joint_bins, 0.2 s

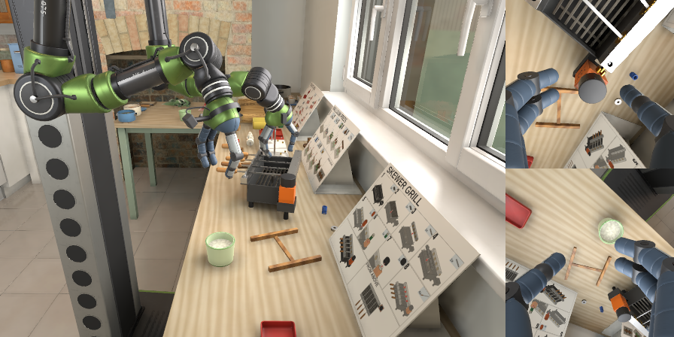R joints -3 -22 133 -25 -85 -138, 344 -247 1074, -7 4 -100, -73 68 8, 51, tips 0 -35 145, 12 34 147, -12 34 147. L joints -22 -5 100 -35 -68 -127, 478 132 980, 5 6 -100, 90 44 7, 64, tips 0 41 145, 12 -40 147, -12 -40 147. Torso joints 837. Base. Camera 466 -954 1371, -6 92 -39, 100 7 1

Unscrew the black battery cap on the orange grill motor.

98 132 110 128 139 136 105 128 128 128 128 128 128 128 128 128 130 138 116 163 145 76 131 128 128 128 128 128 128 128 128 128 128 128 128 128
